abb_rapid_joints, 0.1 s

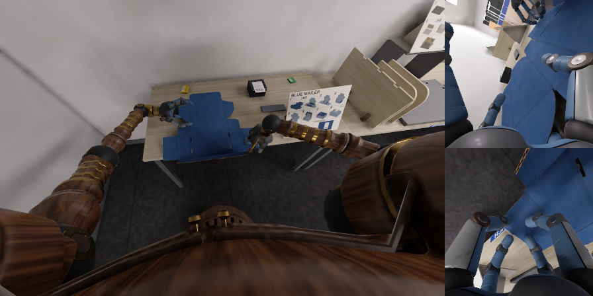R joints 74 65 -115 125 41 -78 60, 551 -282 27, 27 0 -96, 96 -1 27, 43, tips 0 -32 180, 30 1 179, 0 31 179, -31 0 179. L joints 34 53 -75 44 137 -82 -36, 776 94 110, -7 -99 -15, -93 11 -34, 112, tips 0 72 179, 140 0 161, 0 -59 179, -97 0 179. Torso joints 362. Base. Camera 102 -11 810, 49 -7 -87, -15 -99 0
T_ROB_R: MoveAbsJ [74.2,64.5,-115.1,125.2,41.4,-78.0,60.2], vmax, fine, tool0;
T_ROB_R: g_MoveTo 43.3;
T_ROB_R: Set_thumb [0.0,-31.9,179.8];
T_ROB_R: Set_index [30.4,1.0,178.6];
T_ROB_R: Set_middle [0.4,31.0,178.8];
T_ROB_R: Set_ring [-30.8,0.0,179.0];
T_ROB_L: MoveAbsJ [33.8,52.8,-74.5,43.7,137.1,-81.5,-36.2], vmax, fine, tool0;
T_ROB_L: g_MoveTo 112.2;
T_ROB_L: Set_thumb [0.0,72.4,178.9];
T_ROB_L: Set_index [139.6,-0.1,160.9];
T_ROB_L: Set_middle [-0.1,-59.5,178.9];
T_ROB_L: Set_ring [-96.9,-0.3,178.6];
Set_torso [362.4];
Set_base [0.0,0.0,0.0];

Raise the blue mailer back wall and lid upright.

T_ROB_R: MoveAbsJ [74.2,65.1,-114.0,126.5,42.1,-79.1,60.5], vmax, fine, tool0;
T_ROB_R: g_MoveTo 50.2;
T_ROB_R: Set_thumb [0.0,-38.5,182.3];
T_ROB_R: Set_index [30.5,1.3,178.6];
T_ROB_R: Set_middle [0.4,31.1,178.8];
T_ROB_R: Set_ring [-31.0,0.8,179.4];
T_ROB_L: MoveAbsJ [34.1,52.6,-74.5,44.1,137.1,-81.4,-36.1], vmax, fine, tool0;
T_ROB_L: g_MoveTo 112.7;
T_ROB_L: Set_thumb [0.0,72.8,178.9];
T_ROB_L: Set_index [139.4,-0.1,160.9];
T_ROB_L: Set_middle [-0.2,-60.0,179.5];
T_ROB_L: Set_ring [-97.2,-0.3,178.6];
Set_base [-0.1,0.0,0.0];
